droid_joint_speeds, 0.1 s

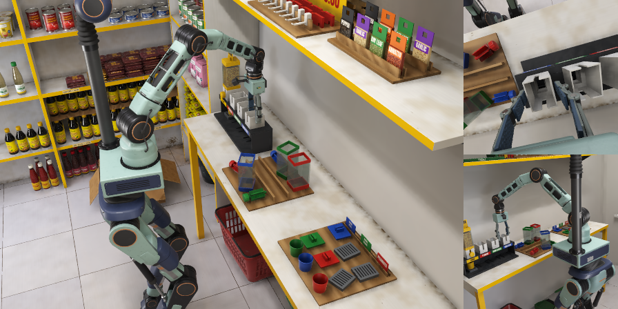R joints -22 41 8 81 -7 59 24, 545 259 163, 0 -1 -100, -13 99 -1, 69. Torso joints 369. Base. Camera 46 -1568 1226, 17 81 -56, 97 -23 -3

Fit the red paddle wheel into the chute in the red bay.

[0.01, -0.09, 0.01, -0.06, 0.01, 0.14, -0.01, 0.50, 0.001, 0.000, 0.000, 0.00]
